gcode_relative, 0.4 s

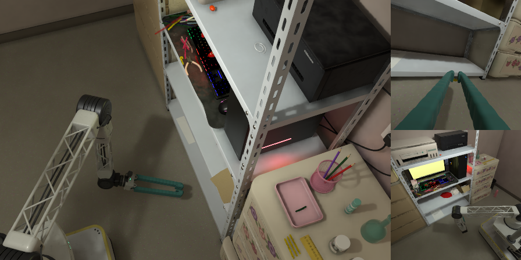R 763 346 122, 88 -37 -29, -36 -93 9, 15. Camera 521 -456 2138, 20 48 -85, 94 -35 2

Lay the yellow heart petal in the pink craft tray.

G91 G1 X7.1 Y-8.6 Z90.0 A0.1 B6.5 C2.2 S14.1
